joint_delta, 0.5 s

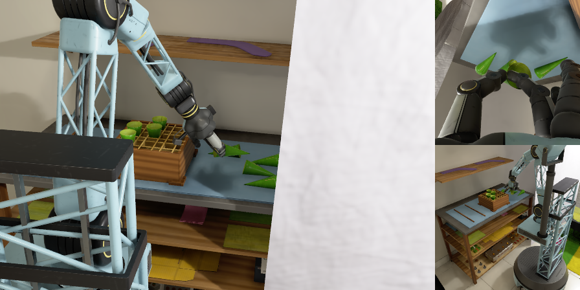R joints 9 6 -6 128 -52 28 -7, 586 -251 141, 31 -48 -82, 82 57 -2, 0, tips 0 -12 175, 30 105 171, 0 7 177, -30 107 170. Torso joints 331. Base. Camera -720 -345 781, 90 7 -43, 9 -99 4

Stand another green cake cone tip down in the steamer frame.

R536486593404633677067501t500512495i500489505m500481491r500488506 B500500500
